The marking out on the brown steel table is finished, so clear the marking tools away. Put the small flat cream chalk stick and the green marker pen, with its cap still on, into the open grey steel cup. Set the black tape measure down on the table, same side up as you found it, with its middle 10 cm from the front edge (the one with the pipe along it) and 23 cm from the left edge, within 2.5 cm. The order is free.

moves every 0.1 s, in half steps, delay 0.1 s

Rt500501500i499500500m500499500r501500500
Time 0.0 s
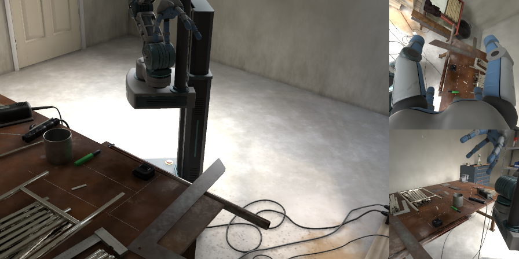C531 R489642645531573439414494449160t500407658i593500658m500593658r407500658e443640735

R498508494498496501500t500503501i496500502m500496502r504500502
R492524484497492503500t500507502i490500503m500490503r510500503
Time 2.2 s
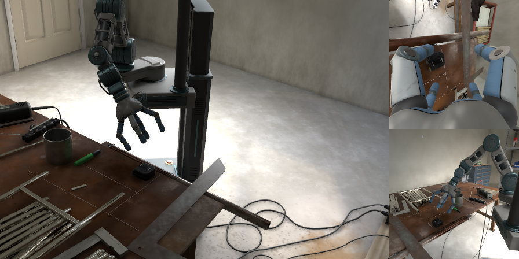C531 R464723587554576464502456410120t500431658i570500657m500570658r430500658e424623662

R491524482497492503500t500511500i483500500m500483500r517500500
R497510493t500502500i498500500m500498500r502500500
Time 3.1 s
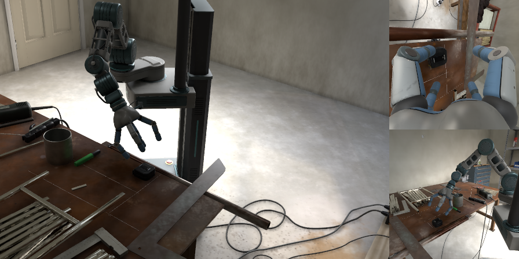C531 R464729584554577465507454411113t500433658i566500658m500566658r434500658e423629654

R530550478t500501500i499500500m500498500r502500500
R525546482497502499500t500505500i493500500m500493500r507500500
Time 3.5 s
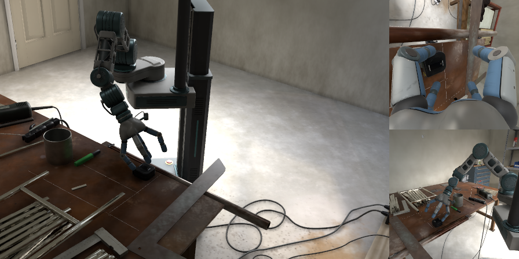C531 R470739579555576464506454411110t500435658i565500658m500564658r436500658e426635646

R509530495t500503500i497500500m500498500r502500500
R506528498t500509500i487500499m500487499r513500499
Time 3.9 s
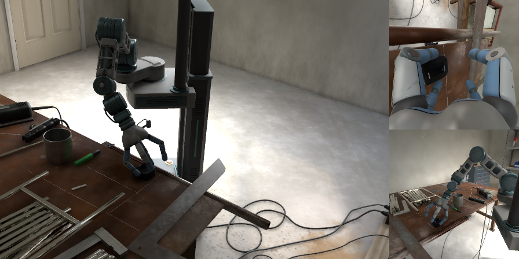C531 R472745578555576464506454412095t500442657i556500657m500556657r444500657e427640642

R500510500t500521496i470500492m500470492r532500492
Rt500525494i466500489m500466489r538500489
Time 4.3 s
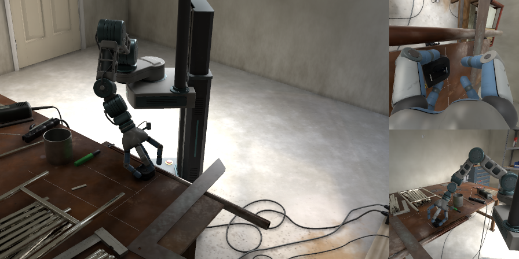C531 R472747578554576464506453412064t500445657i529500651m500528651r447500657e427641641

Rt500526494i495500499m500495499r539500488
Rt500527494i492500497m500492497r541500487
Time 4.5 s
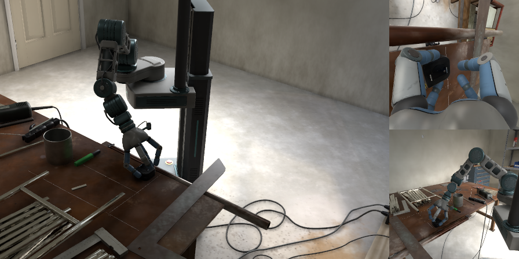C531 R472747578554576464506453412059t500445656i524500650m500524650r447500657e428641641

hold
hold
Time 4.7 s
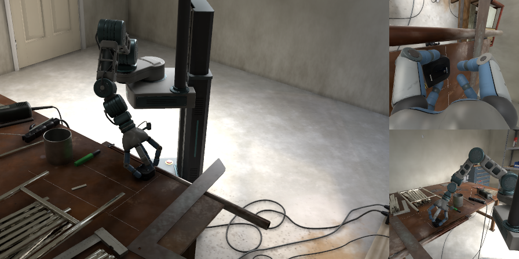C531 R472747578554576464506453412055t500445656i520500649m500520649r447500657e428641641

R503486497i499500500m500499500r541500486
R505468492
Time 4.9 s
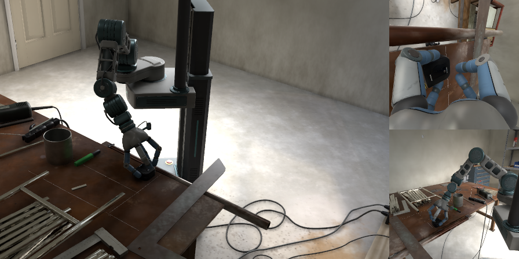C531 R472747578554576464506453412052t500445656i517500648m500517647r448500657e428641641

R514448475499502498500
R521442460500506500500
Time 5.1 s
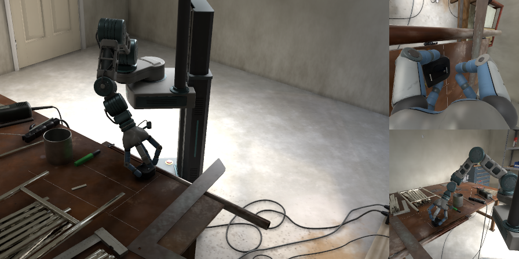C531 R472744577554576464506454412052t500445656i517500648m500517648r447500657e428639642

R531454446500516500500
R537474435500528500500
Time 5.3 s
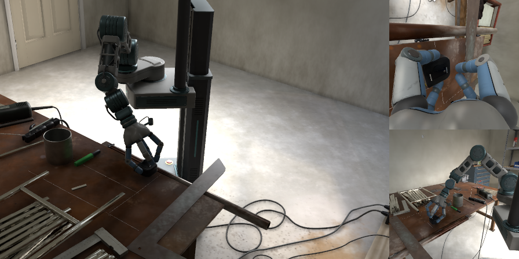C531 R474738573554576463504454412052t500445656i517500648m500517648r447500657e430637643

R542492429500536500500
R540510431500534500500
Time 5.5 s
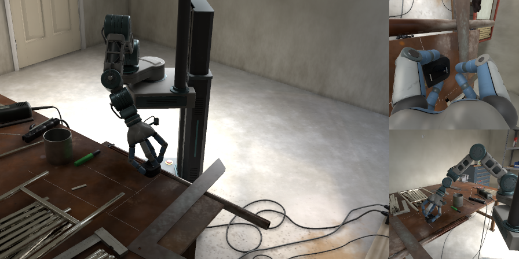C531 R478735566550576458496454411052t500445656i517500648m500517648r447500657e435636642

R532532443498522501500
R521548458
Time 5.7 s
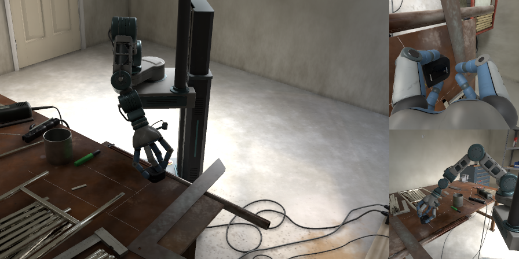C531 R483736558545576452484454412052t500445656i517500648m500517648r447500657e441638639

R511546477
R505534490
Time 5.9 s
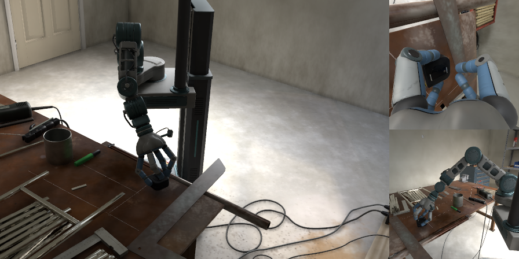C531 R485741553543576450481454413052t500445656i517500648m500517648r447500657e444642635

R501522497
R497516499t500521496r532500491
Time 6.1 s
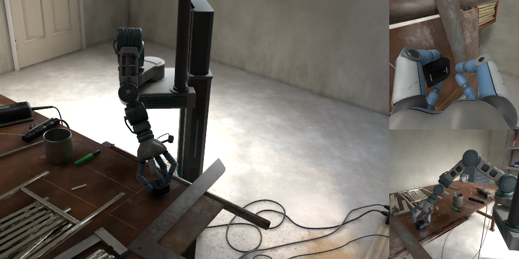C531 R486745552543575450481454413052t500445656i517500648m500517648r447500657e445645633

R498508501t500507499r511500498
Rt500499500i501500500m500501500r499500500
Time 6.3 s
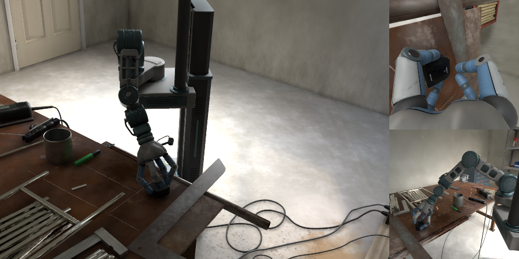C531 R486747552543575450481453414052t500445656i517500648m500517648r447500657e445647632

R499504503t500497500i503500501m500503501r497500500
Rt500496500i505500501m500505501r496500500
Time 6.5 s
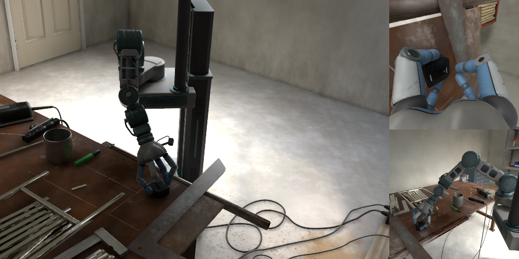C531 R486747552543575450481453414054t500444656i517500648m500517648r446500657e445647632

Rt500484501i534500508m500534508r483500501
Rt500482500i539500508m500540508r481500500
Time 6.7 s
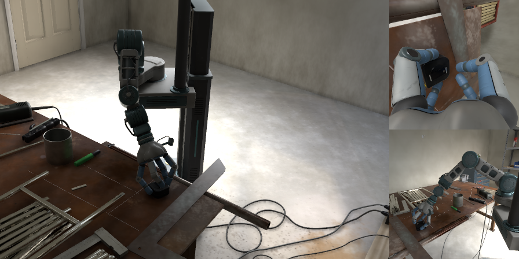C531 R486747552543575450481453414058t500442656i519500649m500519648r444500657e445647632

Rt500490500i535500506m500536506r489500500
Rt500503500i521500502m500521502r501500500
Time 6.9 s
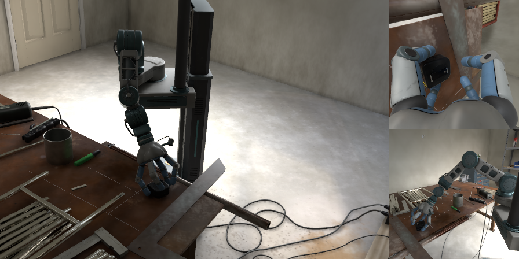C531 R486747552543575450481453414094t500429657i542500655m500542655r432500658e445647632

Rt500509501i511500501r507500500
Rm500505500r506500500
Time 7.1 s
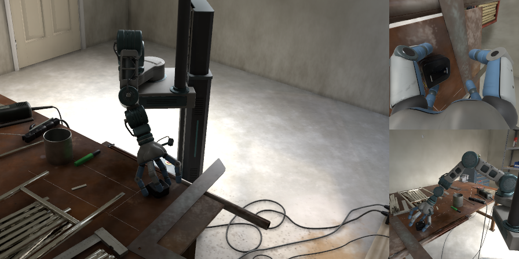C531 R486747552543575450481453414112t500428657i559500657m500559657r429500657e445647632

Rt500504500i503500500m500503500
hold
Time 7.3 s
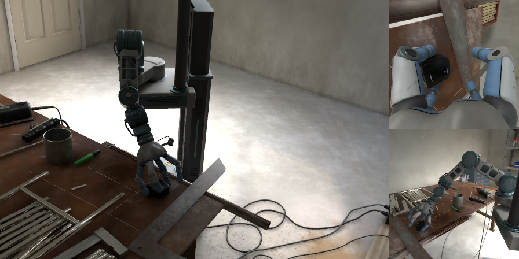C531 R486747552543575450481453414109t500434658i563500657m500562657r434500657e445647632

hold
hold
R497482503
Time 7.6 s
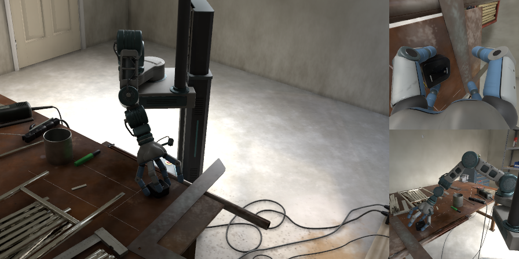C531 R486747552543575450481453414109t500436657i564500657m500564657r435500657e445647632

R492464507r501500500
R477450513500502500500
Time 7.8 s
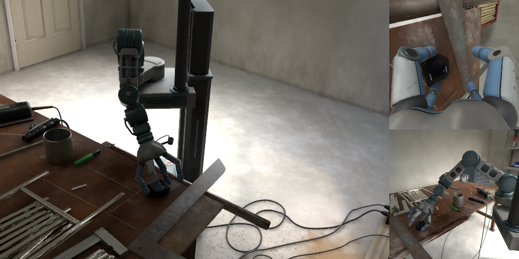C531 R485745552543575450481453414109t500436657i564500657m500564657r435500657e445646633

R465450515500506500500i499500500m500499500
R466464513500518500500t500508500i488500500m500488500r511500500
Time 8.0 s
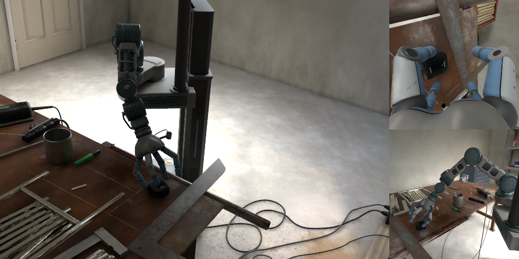C531 R482740554542575449480453414109t500436657i564500657m500564657r435500657e444642635

R472484511500530500500t500505500i495500500m500495500r505500500
R473494508500536500500t500505500i496500500m500496500r505500500
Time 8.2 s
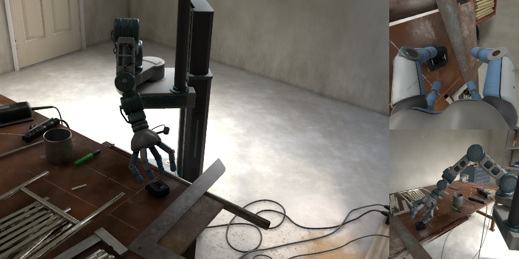C531 R478736555538575446473453416100t500440657i559500657m500559657r440500657e442638639

R463498510500536500500t500508499i489500499m500488499r512500499
R457498510500536500500t500504500i497500500m500497500r504500500
